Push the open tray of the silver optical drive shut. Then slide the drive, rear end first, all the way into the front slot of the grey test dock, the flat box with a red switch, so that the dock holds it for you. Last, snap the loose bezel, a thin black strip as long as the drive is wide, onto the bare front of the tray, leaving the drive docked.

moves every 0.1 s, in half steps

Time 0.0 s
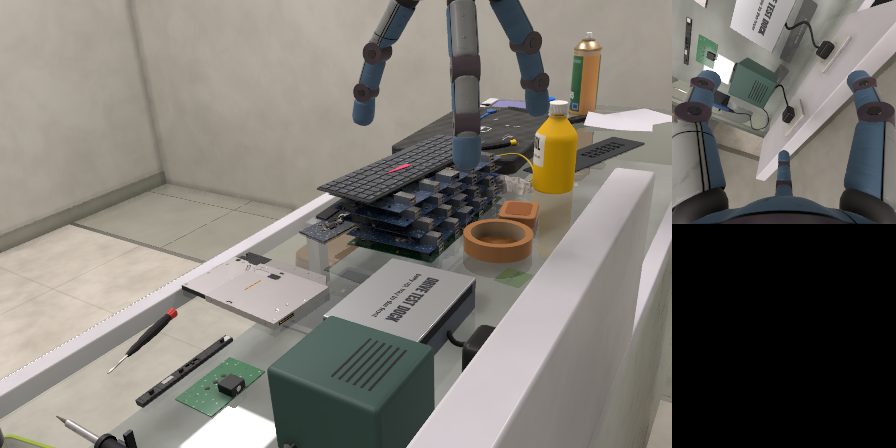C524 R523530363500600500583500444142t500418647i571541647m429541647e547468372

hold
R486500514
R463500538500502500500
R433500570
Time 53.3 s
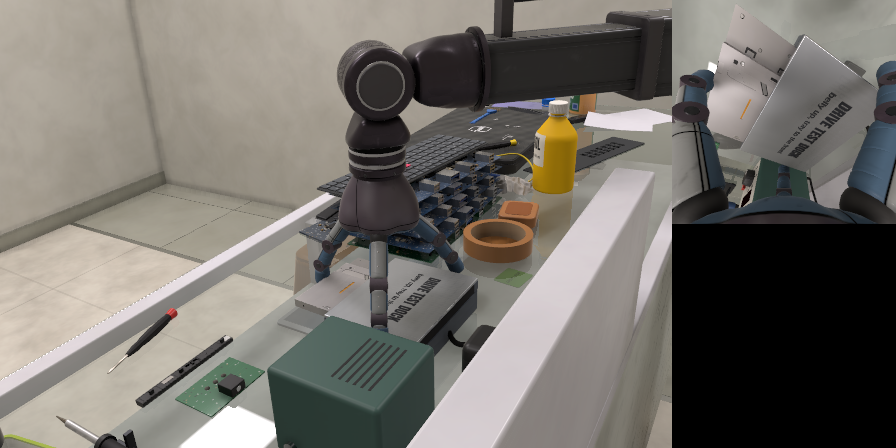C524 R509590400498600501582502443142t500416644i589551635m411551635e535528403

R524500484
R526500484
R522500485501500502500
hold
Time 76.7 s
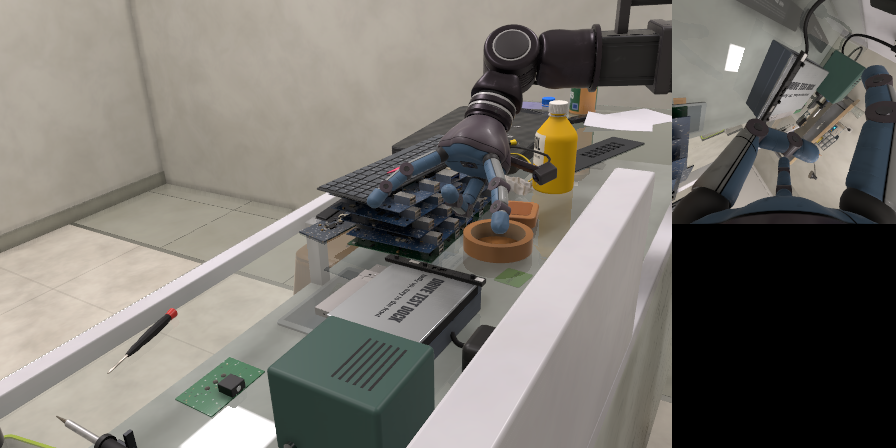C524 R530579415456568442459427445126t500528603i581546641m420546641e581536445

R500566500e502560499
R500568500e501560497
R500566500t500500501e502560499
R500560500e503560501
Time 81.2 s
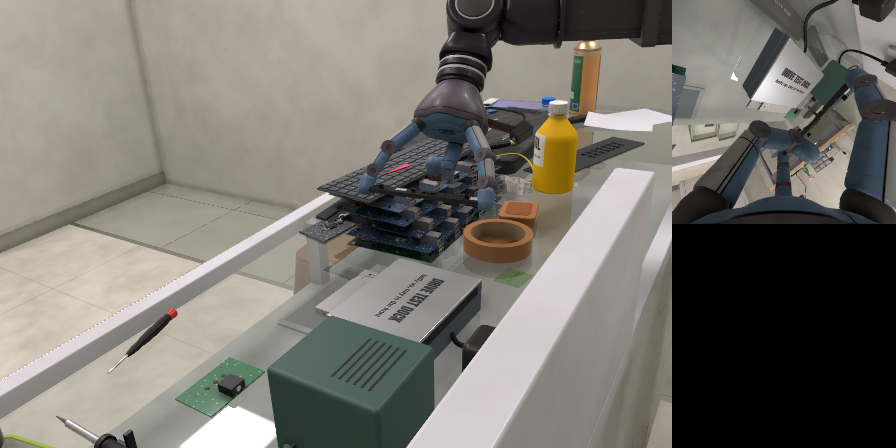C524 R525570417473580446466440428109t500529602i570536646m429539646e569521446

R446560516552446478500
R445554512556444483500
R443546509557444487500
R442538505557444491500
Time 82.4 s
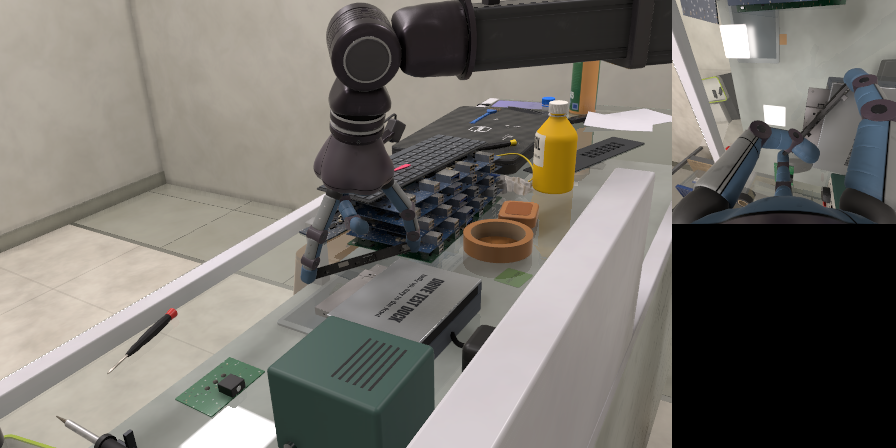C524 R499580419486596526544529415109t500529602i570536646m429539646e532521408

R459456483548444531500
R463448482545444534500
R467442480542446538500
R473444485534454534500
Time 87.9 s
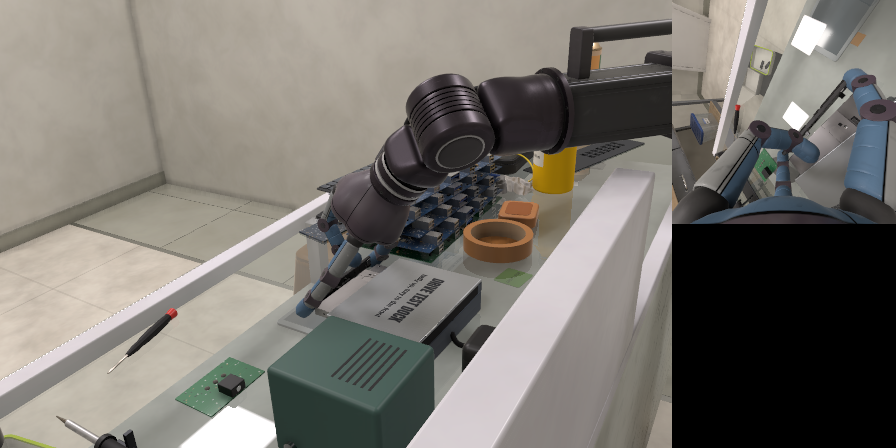C524 R492583413445573539557568454108t500528602i570536647m430538647e551538394

hold
hold
hold
Rt500499497i497505500m504501500
Rt500499498i495508500m506502500
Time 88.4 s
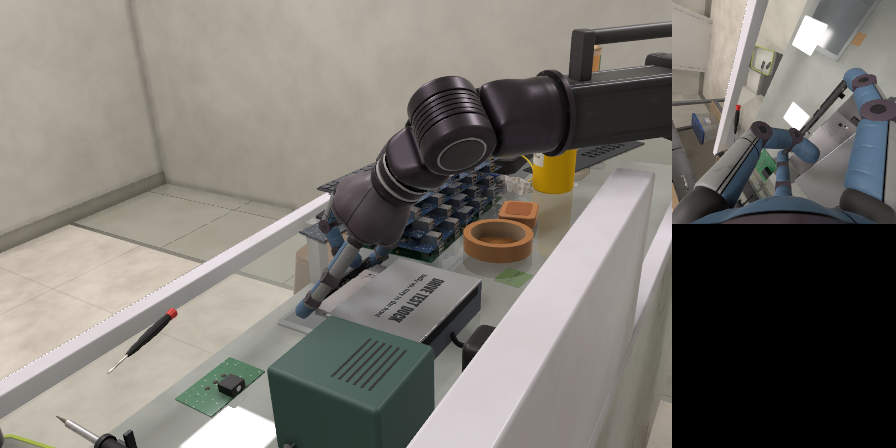C524 R492583413444573539557568454110t500528601i571537646m429539646e551538394

R500502500i492510500m508502500
Ri489507501m511501501
Ri486501502m513499502
Ri483495504m515497504
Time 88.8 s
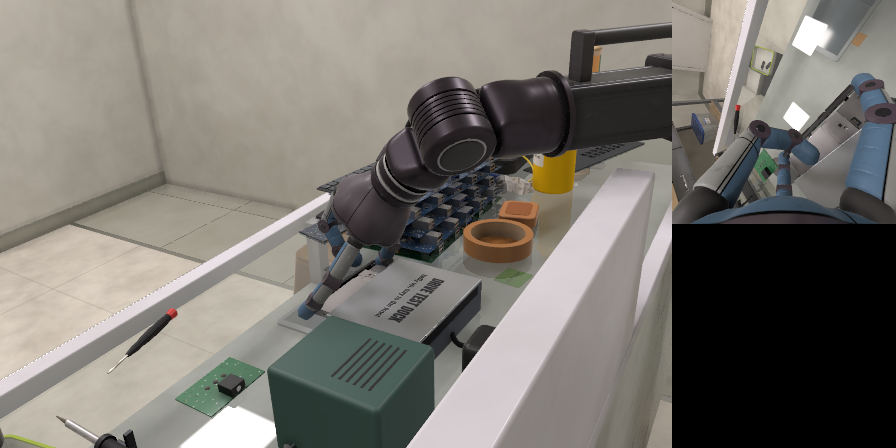C524 R492583413444573540557568454112t500528600i571545644m430541644e551539394

hold
hold
R501500497
R505500496
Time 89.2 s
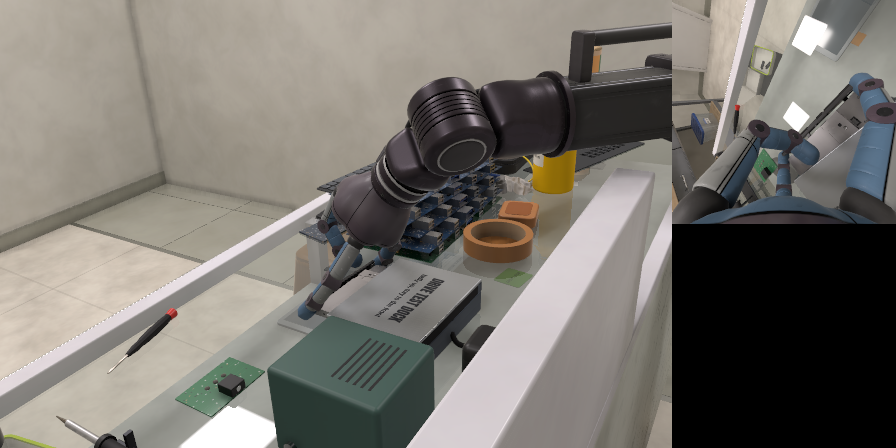C524 R493584413444573539557568454111t500528600i570543644m430540645e551539394

R507498495
R507500495
R505500496
R505500496
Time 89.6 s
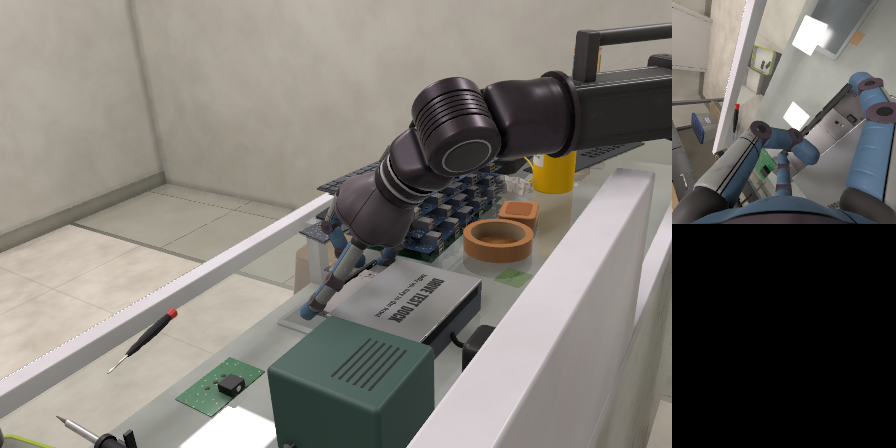C524 R493583413444573539557568454111t500528600i570542645m430540645e552539394

R505500496
R505500496
hold
hold
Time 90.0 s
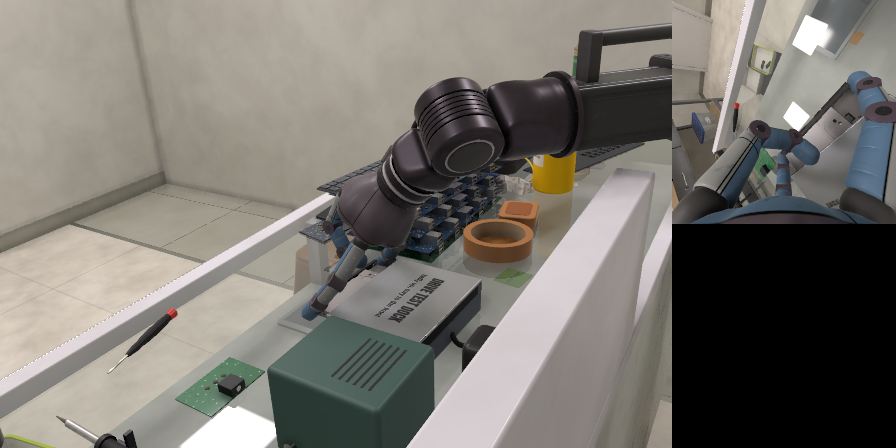C524 R494583412444573539557569454110t500528600i570541645m429539645e553539393

hold
Rt500500501i510506495m491506495
Ri516509491m485509491
Rt500501502i519511488m482511489
Ri514509490m492504495
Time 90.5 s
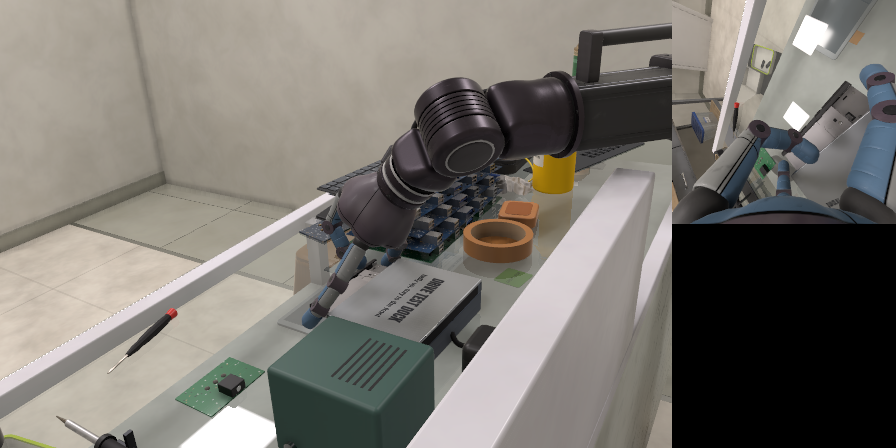C524 R494583412444573539557569455130t500528602i582544640m415549636e553539393

Ri507509493m503498502
Rt500499498i500509496m508495505
Rt500499498i495507498
Rt500500501
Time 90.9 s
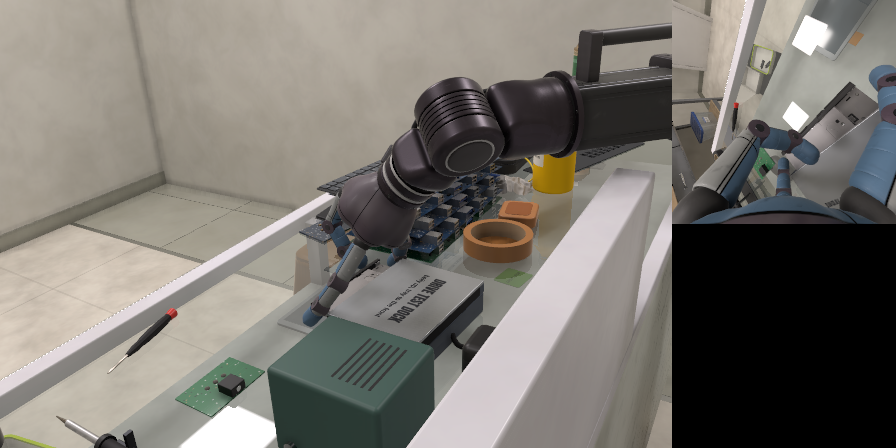C524 R494583412444573539557568455127t500528600i582549637m421545640e553539393

hold
Rm501499501
Ri500505499
hold
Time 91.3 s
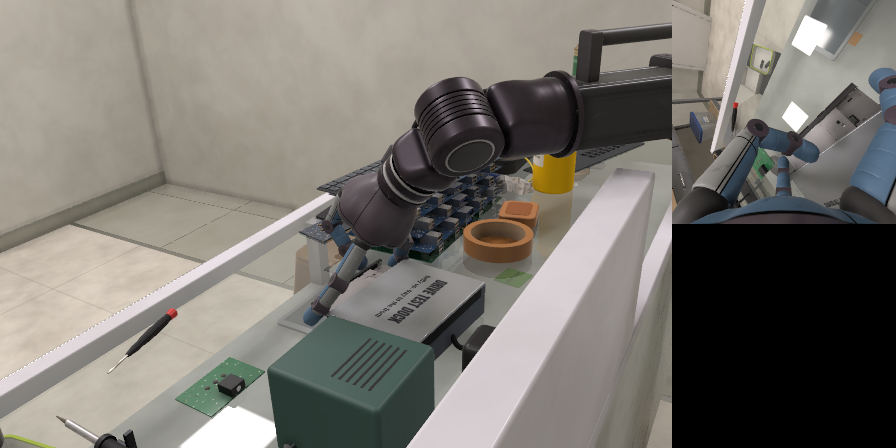C524 R494584412444573539558568455127t500529602i582551636m422544641e553539393

hold
R501494497
R501482497e502482499
R499464498e502466499
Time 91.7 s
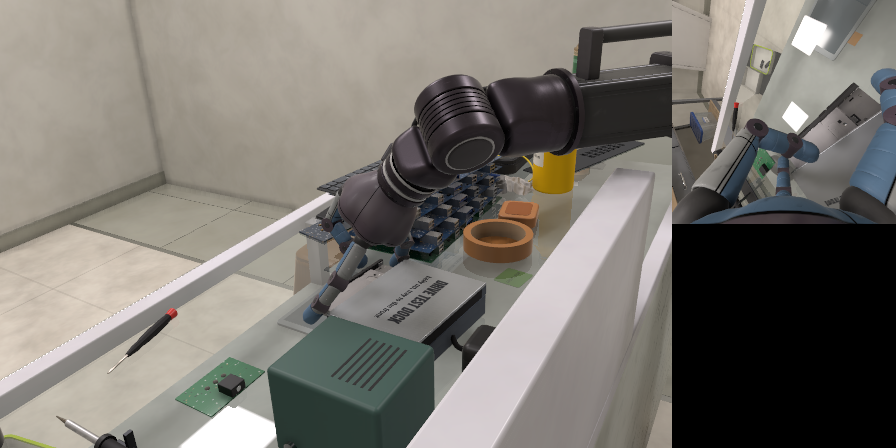C524 R494582412444573539558568455127t500529602i582553636m422544641e553538393

R499444498i498502500e504452499
R500430500t500500501i498501500e506442498
R500428500m500501501e506440498
R500428500e504438499
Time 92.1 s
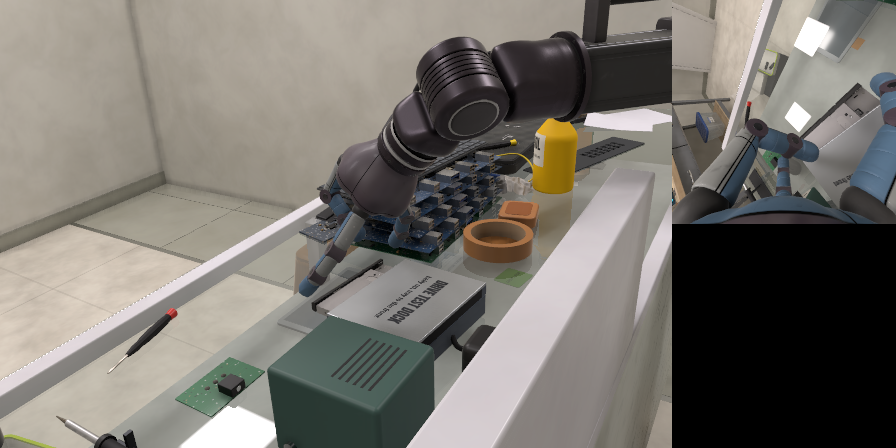C524 R494573412443572540556569455127t500528603i580554636m422544642e553529393

R500434500m500501501e500440500
R500448500e495442504
Re495462504
hold
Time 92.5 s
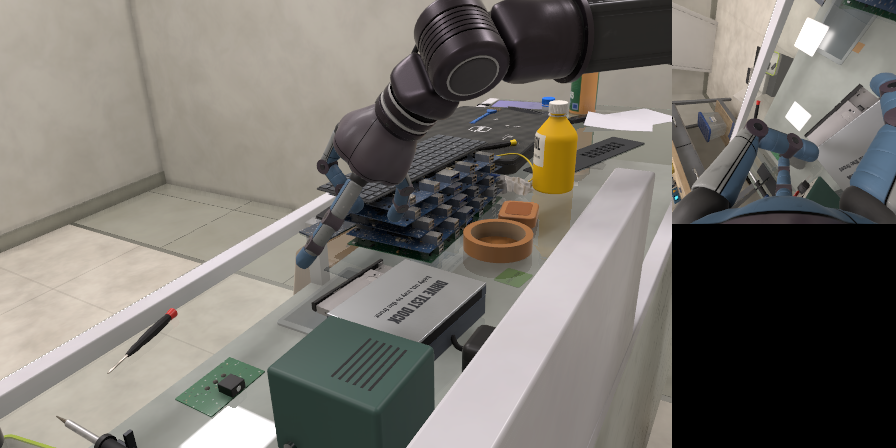C524 R494565412444573539557568454127t500529604i580554636m422545642e553520393

R500496500
Rt500500501
hold
R500500500
Rt500500502
Rt500496509i501501499m499501499
Rt500472533i506501498m494504496
Rt500425543i511501495m488507491
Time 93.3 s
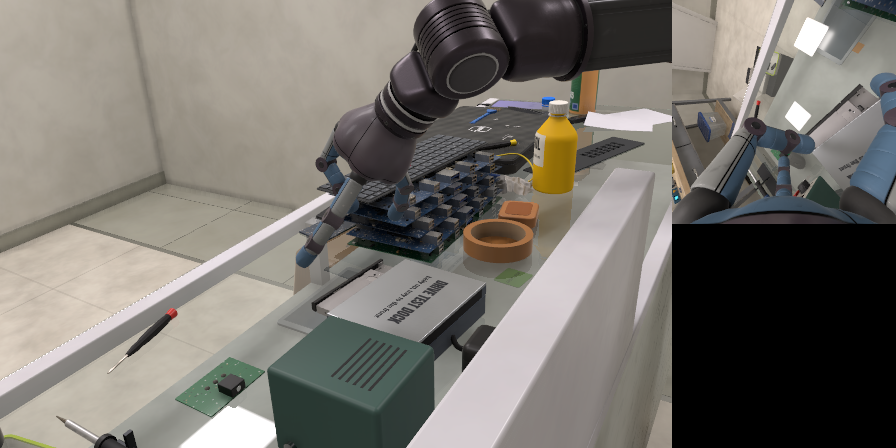C524 R494565412444573539557568454125t500522618i581555635m421546641e553520393

Rt500383520i514500494m485509488
Rt500396493i511500495m488507490
Rt500436478
Rt500474483
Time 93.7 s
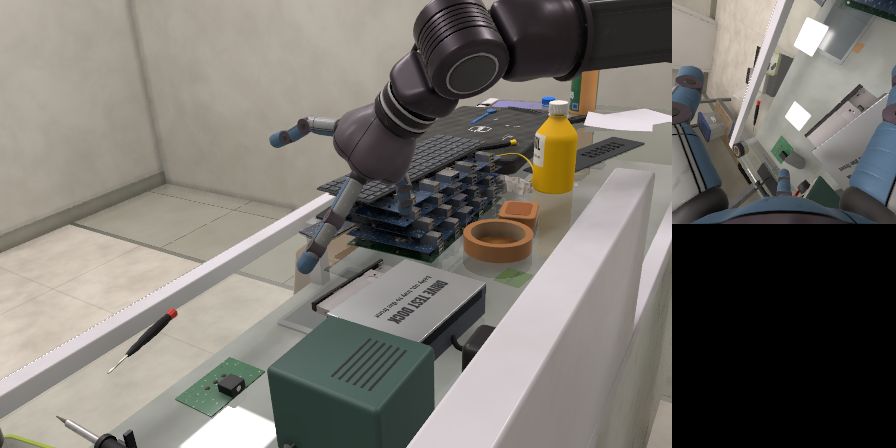C524 R494565412444573539557568454142t500400635i596555629m406555630e553520393

Rt500491492
Rt500497496
R500500500499500498500
R508514493495498491500
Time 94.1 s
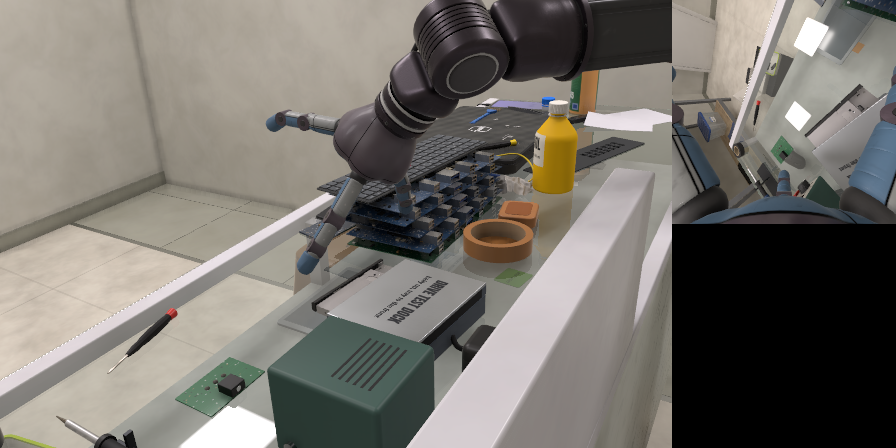C524 R494565412444573539557568454142t500392627i596555629m405555629e553520393

R518528485487498482500
R531548475479496467500
R539558468471496457500
R545560461468494450500
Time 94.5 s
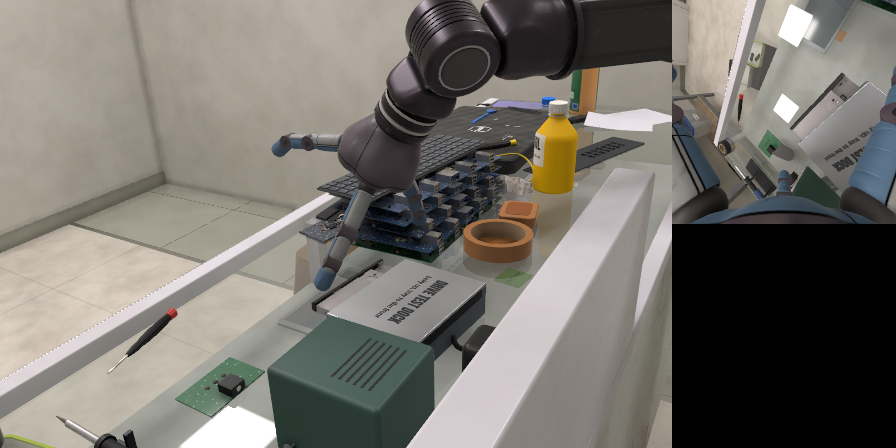C524 R498571409455583532566555449142t500392627i596555629m405555629e551520394

R546554459466494449500
R548546458465494447500
R548536458466494449500
R542524465470494454500
